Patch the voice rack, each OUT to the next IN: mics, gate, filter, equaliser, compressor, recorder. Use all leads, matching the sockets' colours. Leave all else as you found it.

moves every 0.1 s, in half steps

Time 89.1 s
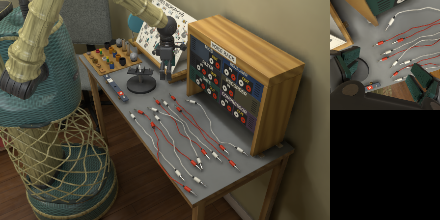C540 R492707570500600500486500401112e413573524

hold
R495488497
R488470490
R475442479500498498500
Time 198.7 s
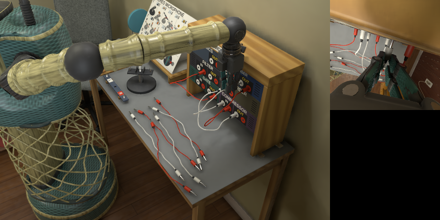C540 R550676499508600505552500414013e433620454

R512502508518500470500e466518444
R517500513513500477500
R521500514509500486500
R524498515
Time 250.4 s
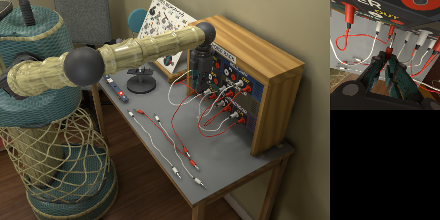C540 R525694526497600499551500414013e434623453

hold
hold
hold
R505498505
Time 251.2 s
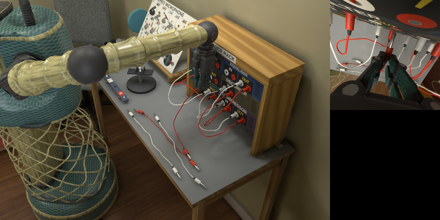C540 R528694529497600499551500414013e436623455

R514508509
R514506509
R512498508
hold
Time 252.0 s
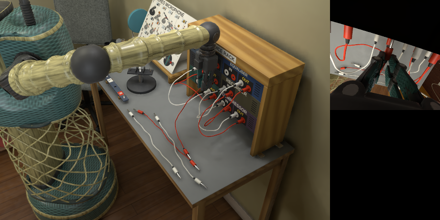C540 R531696531500600500551500414013e437623457

R508502507518500470500e468514447
R512500508520500467500e465518442
R519500510517500472500
R524498515512500479500
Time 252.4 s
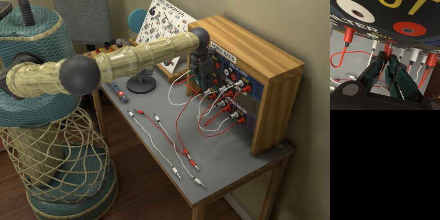C540 R533697531521597512551500414014e431626447

R522498516
R524498515
R526498517503500495500
R524498515
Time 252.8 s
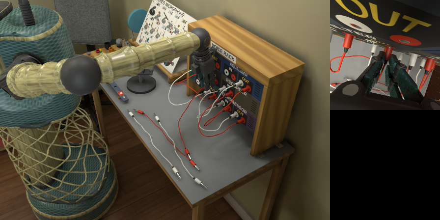C540 R535697533522597514551500414013e432626448

hold
hold
R508498507
R502498502
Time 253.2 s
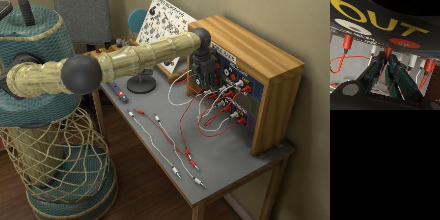C540 R535697533522596514551500414013e432626448

R500498502
hold
hold
R501498504502500500510
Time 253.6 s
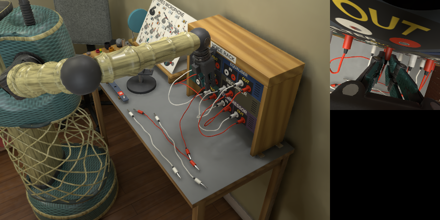C540 R535697533523596514551500414014e432626448

R500498502500500500508
R495492497
R486482493e487498488
R465468479e469494472
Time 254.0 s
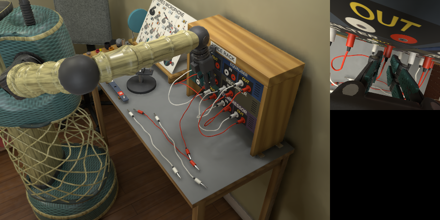C540 R533694532523596514551500414021e431626447

R442462465500504500506e448484458
R413466455498522502500e428470452
R394478451497544507500e419464456
R394490455498564511500e426460469
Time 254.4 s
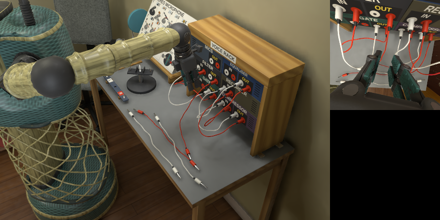C540 R514688522523597508531500405027e416620437

R406498461499574513500e439458484
R420512458499578513500e451464492
R433526455499580513500e461476492
R457544450501580514500e481490496
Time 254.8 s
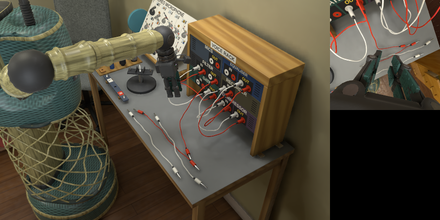C540 R498692513517599496473501404027e404613433

R483560448503580514500e498500498
R510574451504580511500e517508505
R529578455506580509500e533514509
R540580457508578509500e539520512
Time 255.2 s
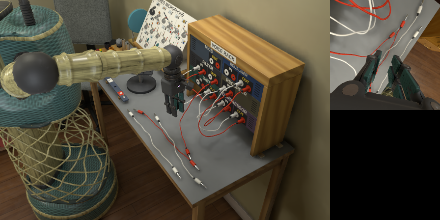C540 R501708502505600495423501436027e407615433

R544584458508574507500e541528510
R544594456507562503500e540538504
R540598455504546501500e536542498
R526582468502526500500e528536498
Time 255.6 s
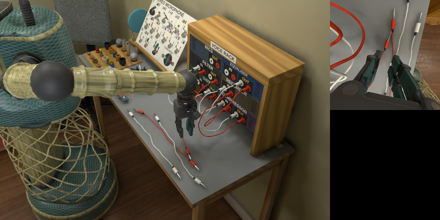C540 R510728492500600498404499473027e416622435

R511558485e518526498
R502528498
hold
hold
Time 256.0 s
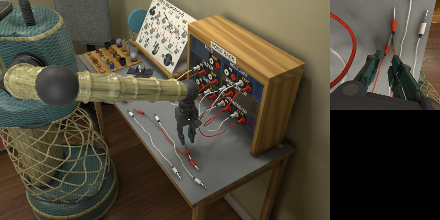C540 R511733491501600498403500474027e418626434

R498512502
R498526502
R500540502
R500544502e516522499
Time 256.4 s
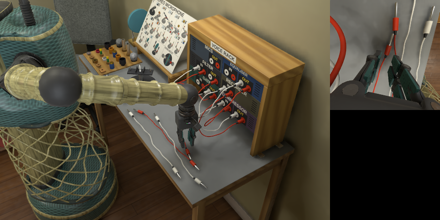C540 R511740492501600498404500474027e420627435

R498542500
R500534500
R498524502
R498514500
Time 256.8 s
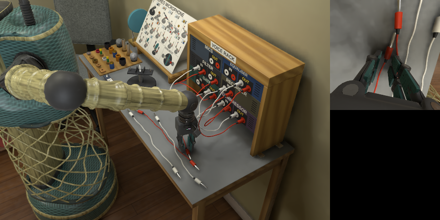C540 R511746492501600498403500474027e423631435

R500506500
hold
hold
R500504500502500502473
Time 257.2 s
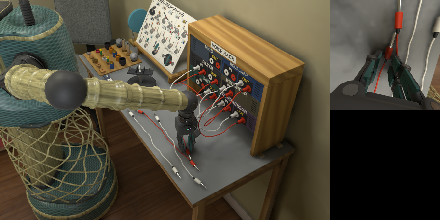C540 R511747492501600498403500474027e423631436

hold
hold
hold
R500502500
R500494500
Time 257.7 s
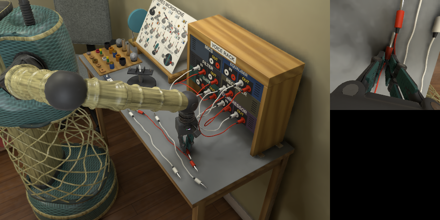C540 R511747492500600498403499474014e423631435

R500480500
R496448499500496498500e476482491
R489416496500492498500e462472486
R478394490500476500500e446468477
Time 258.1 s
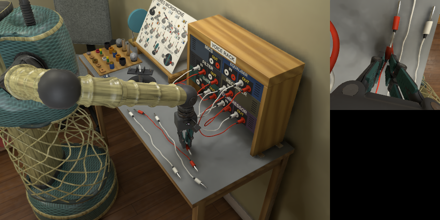C540 R510739491501600498404500472014e418627433

R470382484500456502500e437470472
R465384479498440502500e434478467
R465386479498430502500e438486466
R474386483500426502500e448490474
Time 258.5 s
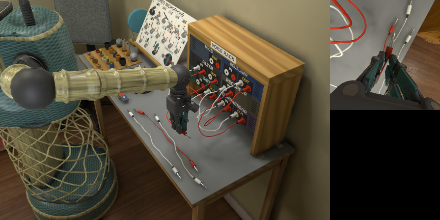C540 R502712487502600499424500435014e404622426

R483386489500426502500e457490482
R495388497500426500500e476488495
R507390505498426500500e493484506
R524396515498426500500e514484517
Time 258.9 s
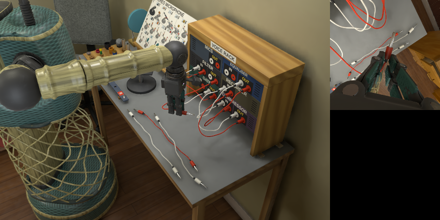C540 R501690485502600500463501407013e397620424

R542406526500426500500e533484530
R565428535500426500500e556488543
R583452544500426500500e575494554
R599482551500432500500e590504561
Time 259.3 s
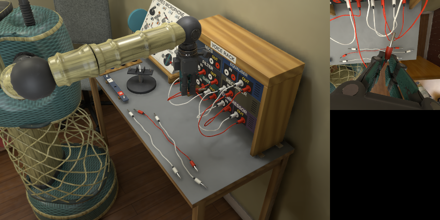C540 R513671492502600501524500403013e408617433

R605504553500444500500e596512566
R597518551500464498500e587516565
R581522546500482498500e570514559
R554514534e548510541
